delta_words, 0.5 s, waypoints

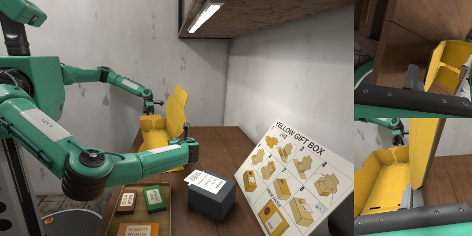R -4 389 852, -25 20 95, 96 -3 26, 2. L -156 411 1167, 21 71 -68, 16 -71 -69, 0. Base. Camera 1277, 0 31 95, 100 0 0

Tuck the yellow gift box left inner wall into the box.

R left 2 down 8 away 5 tipnear 6 tipright 1 close 2 L right 15 up 45 near 45 tipaway 10 ccw 3 tipright 4 open 1 B500500500
